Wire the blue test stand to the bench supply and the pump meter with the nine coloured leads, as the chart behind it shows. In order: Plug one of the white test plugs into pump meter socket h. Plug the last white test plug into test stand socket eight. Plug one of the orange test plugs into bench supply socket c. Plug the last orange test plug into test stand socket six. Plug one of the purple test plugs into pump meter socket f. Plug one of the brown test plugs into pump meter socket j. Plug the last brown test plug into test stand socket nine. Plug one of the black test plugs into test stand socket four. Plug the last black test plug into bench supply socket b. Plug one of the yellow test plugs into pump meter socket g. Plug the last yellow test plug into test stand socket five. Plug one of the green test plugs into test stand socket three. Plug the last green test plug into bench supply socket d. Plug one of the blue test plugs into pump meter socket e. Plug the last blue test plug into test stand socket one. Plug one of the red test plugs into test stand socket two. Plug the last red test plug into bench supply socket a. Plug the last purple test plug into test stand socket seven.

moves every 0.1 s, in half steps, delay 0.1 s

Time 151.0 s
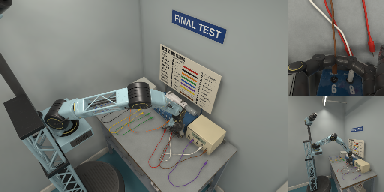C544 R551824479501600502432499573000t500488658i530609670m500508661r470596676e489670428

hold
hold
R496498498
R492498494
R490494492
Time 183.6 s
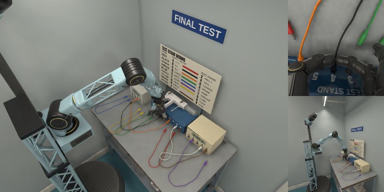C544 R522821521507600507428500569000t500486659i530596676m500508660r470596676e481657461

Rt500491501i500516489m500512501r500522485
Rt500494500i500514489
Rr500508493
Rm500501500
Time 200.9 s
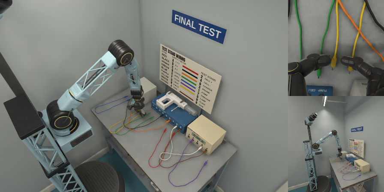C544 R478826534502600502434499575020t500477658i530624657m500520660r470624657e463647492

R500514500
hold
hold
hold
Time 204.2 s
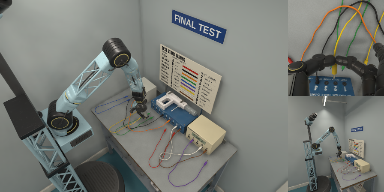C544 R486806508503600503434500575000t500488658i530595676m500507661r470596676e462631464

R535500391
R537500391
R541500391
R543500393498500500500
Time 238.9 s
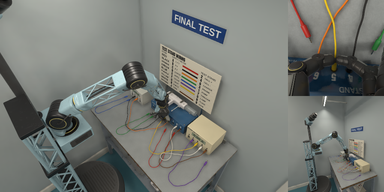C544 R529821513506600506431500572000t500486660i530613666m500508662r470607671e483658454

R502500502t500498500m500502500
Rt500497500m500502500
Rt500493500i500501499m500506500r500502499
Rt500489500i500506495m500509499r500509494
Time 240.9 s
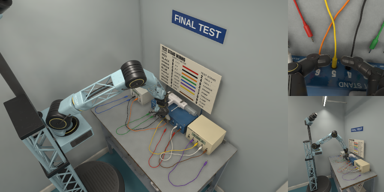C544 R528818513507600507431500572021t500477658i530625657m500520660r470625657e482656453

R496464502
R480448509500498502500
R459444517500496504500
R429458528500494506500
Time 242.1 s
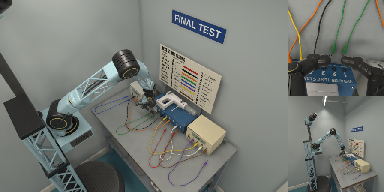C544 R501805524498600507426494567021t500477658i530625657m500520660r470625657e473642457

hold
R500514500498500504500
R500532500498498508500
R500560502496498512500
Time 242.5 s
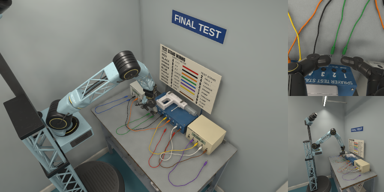C544 R501807524496600506426493567021t500477658i530625657m500520660r470625657e474644457

R500576502496498514500
R498582504498498510500
R498574500498500506500
R498552500e520546507
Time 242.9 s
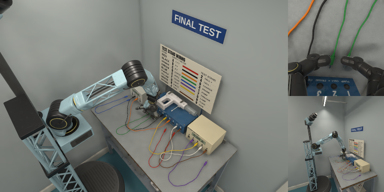C544 R501822524487599504425488566021t500477658i530625657m500520660r470625657e482658457

R500532500e512528504
R500516500e504512502
Re500502504
R500500500
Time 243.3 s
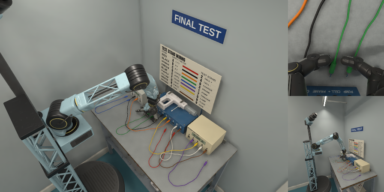C544 R501829524487599504426488566021t500477658i530625657m500520660r470625657e485665459

hold
Rt500499500m500499500
Rt500503500m500496500
Rt500504500m500495500
Rt500505500m500495500
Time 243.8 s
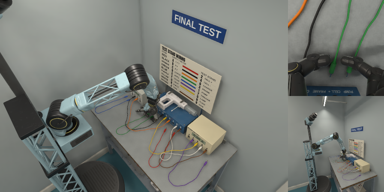C544 R501828524487599504426488566019t500477658i530625657m500519660r470625657e485665459

Rt500504500m500495500
Rt500504500m500495500
Rt500504500m500495500
Rt500504500m500495500
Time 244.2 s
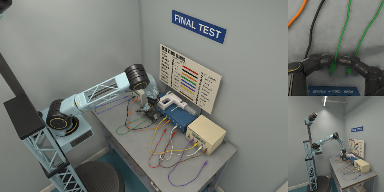C544 R501828524487599504426488566008t500482658i530625657m500513660r470625657e485665459

Rt500504500m500495500
Rt500505500m500495500
Rt500505499m500495500
Rt500502498i500499500m500497498
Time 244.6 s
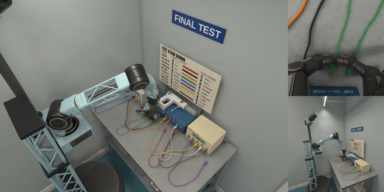C544 R501828524487599504426488566000t500486659i530625657m500508660r470625657e485665459

Rt500504497i500496504m500494496r500497503
Ri500493506m500493496r500493506
Rt500505497i500492506m500492496r500491508
Ri500492506m500491495r500492506
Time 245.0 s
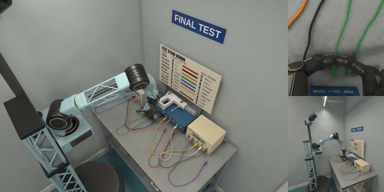C544 R501828524487599504426488566000t500487658i530621660m500507660r470622660e485665459

R500488500i500492506r500492506
R500474500i500492505r500494504
R502458494500504496500i500492505r500498501
R506450486498508492500i500492505
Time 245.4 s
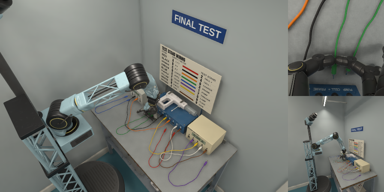C544 R501826524487599504426488566000t500487658i530611668m500507661r470608670e485663458

R511460476496514484500i500492505r500503498
R517482469493520480500t500506496i500492505m500490494
R524504487495516482500t500507496i500494503m500489493r500504497
R532518513t500508495m500487492
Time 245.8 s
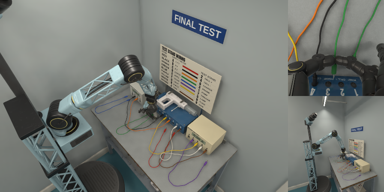C544 R503819520497600502432496573000t500487658i530601674m500507661r470605673e478652463

R533520525
R527516519i500497501
R512508512t500507496i500497501m500489494
Rt500505497i500497501m500492496r500505497
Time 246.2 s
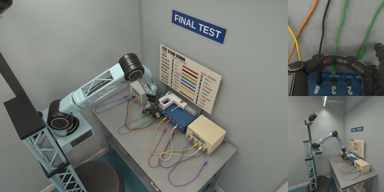C544 R509822523501600502434499575000t500487658i530597676m500507661r470602674e478655468

Rt500504497i500499500m500493496r500506496
hold
R500500500i500501500
R502500502t500504498i500502499m500494497r500505497
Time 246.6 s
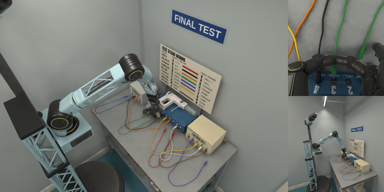C544 R510823523501600502434500575000t500487658i530594676m500507661r470603673e479655468

R506502504500498500500i500504498r500507496
R508502506i500505498m500495497r500507495
R508502508498496500500t500503498i500506497r500506496
R508502508i500505498
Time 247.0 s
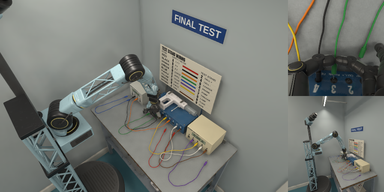C544 R511823524501600501433500574000t500487658i530599674m500507661r470607671e479656468

R506504508i500504498r500506496
R508506506
R508506506t500504498i500500499m500494497r500501499
R506504506i500497501m500493496r500498501
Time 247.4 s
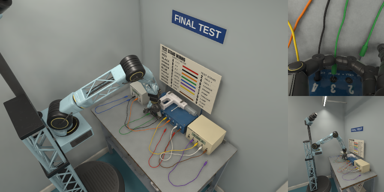C544 R512824525501600501432500574000t500487658i530603672m500507661r470613667e480658469

R506500506t500505497i500495503m500492495r500497502
R506496506i500495503r500495503
R506494506t500506497i500495503m500491495r500494504
R506490506r500495503
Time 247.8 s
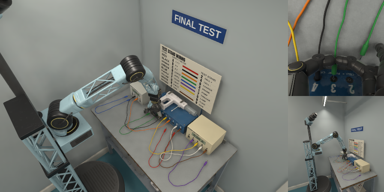C544 R513824526501600501433500574000t500487658i530598675m500507661r470608670e480659469

R504488506i500497501r500495503
R506488506
R506488506
R506490506
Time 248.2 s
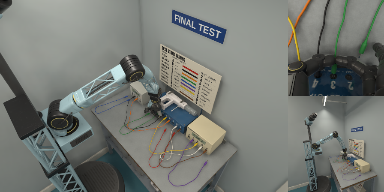C544 R513822526501600500432501574000t500487659i530595676m500507661r470603673e480658469

hold
hold
hold
R502498502502500498500
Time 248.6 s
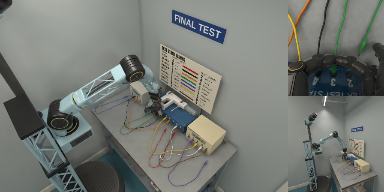C544 R513821527501600500432500573000t500487659i530595676m500507661r470603673e480657469

R504496504504498496500
R506496506504496496500
R506496508506494494500
R508498510506494494500
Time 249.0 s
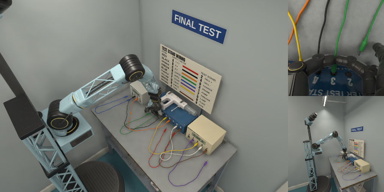C544 R514821527503600502431500572000t500487659i530595676m500507661r470603673e479657469

R510498510506496494500
R512498510506496494500
R512498510508496494500
R512498510506496494500
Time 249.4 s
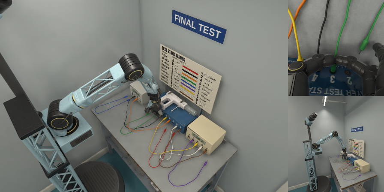C544 R515821528507600506429500570000t500487659i530595676m500507661r470603673e478656469

R514498512504496496500
R514498514
R502502500500500500500
R500500500
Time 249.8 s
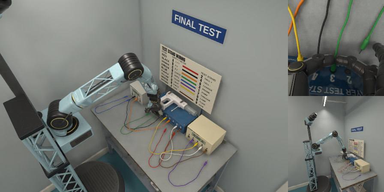C544 R515821528508599508428501569000t500487659i530595676m500508661r470603673e478655469

hold
hold
hold
hold
R502500502502500500500r500499500
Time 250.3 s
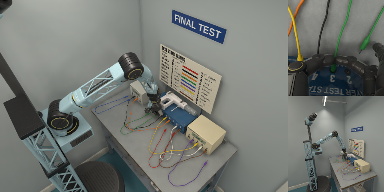C544 R515821528508599507428501569000t500487659i530595676m500508661r470603673e478655470

R502498502t500504496i500505498m500493495r500502498
R502498502502498500500t500498498i500515492m500502498r500512492
Rt500492500i500522487m500511499r500520486
Rt500491500m500513500r500516489
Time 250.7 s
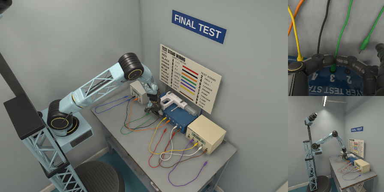C544 R515821528508599508427500569000t500486658i530604672m500509660r470609669e478655469

R500500500t500490501i500515489r500512490
Rt500492500i500510492r500506495
Rt500494500
Rt500496499
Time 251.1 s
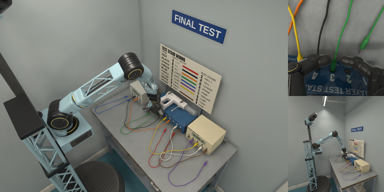C544 R515821528508599508427500569021t500476658i530623659m500520660r470624657e478654469

hold
Rt500499500
hold
Rt500500501
R498492498t500501502
R496482496
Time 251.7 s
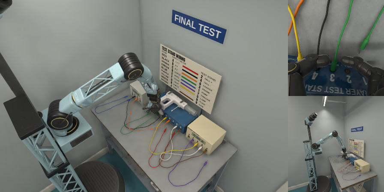C544 R515821528508599508427500569023t500475657i530624657m500521660r470625657e478654469

R496480496t500502501
Rt500502500
hold
hold
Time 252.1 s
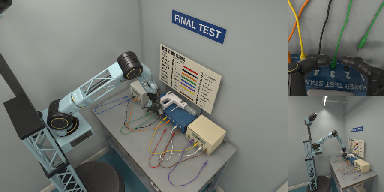C544 R515818528508599509427500569021t500476658i530624657m500521660r470625657e477652468

R500484500
R500464500
R500434500
R496412498
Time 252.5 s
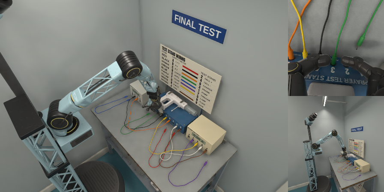C544 R515813528508599509427500569021t500477658i530624657m500521660r470625657e476650466

R492396500500502500500
R482396505498504502500
R466412509496506504500
R450434514496508506500
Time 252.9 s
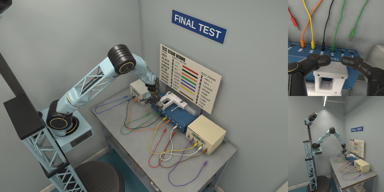C544 R512793528508599508428500570021t500477658i530624657m500521660r470625657e468637460

R432466516494510506500
R424498516494510508500
R430536516494510506500
R448562512496508506500
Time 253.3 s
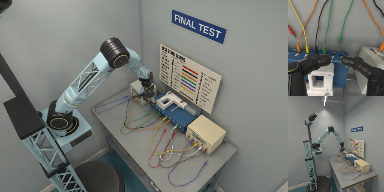C544 R498788531505600504433500575021t500477658i530624657m500521660r470625657e461629462

R470576507
R488574502
R498554500
R498534500500500500500
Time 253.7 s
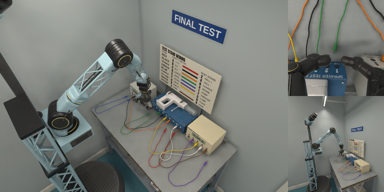C544 R493802532503600503435500576021t500477658i530624657m500521660r470625657e464635472

R498514498
hold
R500500500
R500500500
R500502500
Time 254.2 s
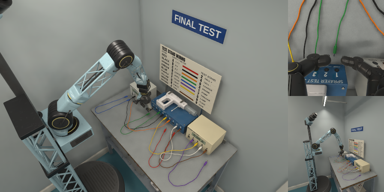C544 R493805532503600503435500576021t500477658i530624657m500521660r470625657e465638474

R500514500e506510504
R500532502e512522514
R500558502e517538529
R498576502e519550541
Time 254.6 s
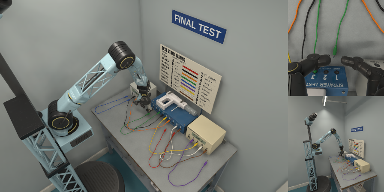C544 R493810532502600503435500576021t500477658i530624657m500521660r470625657e467640475

R498580500500500498500e519554543
R500572500
R500552500
R500532500
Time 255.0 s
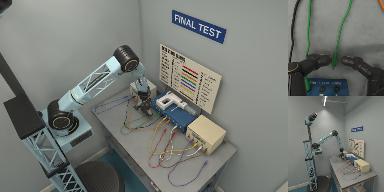C544 R493826532503600502436500576021t500477658i530624657m500521660r470625657e471651483

R500514498
hold
R500500500
hold
hold
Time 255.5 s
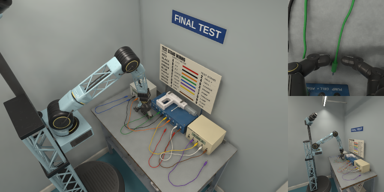C544 R493828532503600502435500576021t500477658i530624657m500521660r470625657e472654486

hold
Rt500503500m500496500
Rt500505500m500495500
Rm500495500
Rt500504500m500495500
Rt500504500m500495500
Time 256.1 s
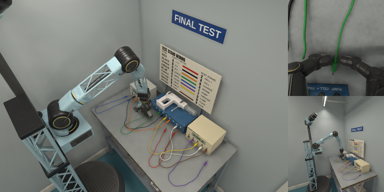C544 R493828532503600502435500576013t500480658i530624657m500516660r470625657e471654486

Rt500504500m500495500
Rt500504499m500495500
Rt500505499m500495500
Rt500505499m500496500
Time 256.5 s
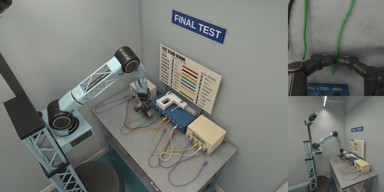C544 R493828532503600502435500576003t500484659i530624657m500511660r470625657e471654486

Rt500504500
Rt500501498i500499501m500495497r500499501
Rt500503497i500494505m500491494r500495504
Rt500506495i500493506m500487491r500492507
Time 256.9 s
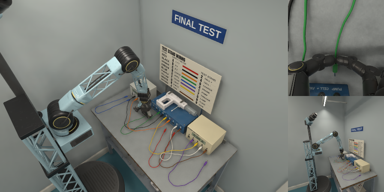C544 R493828532503600502435500576000t500487659i530624657m500509661r470625657e471654486

Ri500492506m500488492r500493506
Rt500507496i500492506m500487493r500492506
Ri500502498r500503498
Ri500506495m500491495r500503498
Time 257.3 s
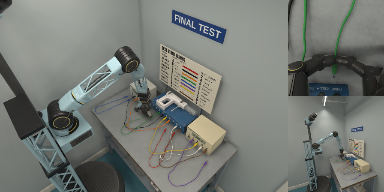C544 R492828533503600503435500576000t500487658i530616664m500507660r470616664e472654486

hold
Rr500503498
Ri500500501
hold
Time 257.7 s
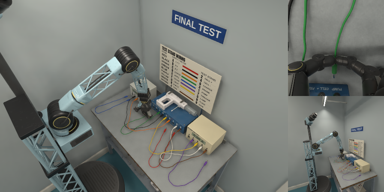C544 R493828532503600502435500576000t500487658i530622659m500507660r470619662e472654486

hold
hold
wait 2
R500482500i500499501r500498501
R498460502
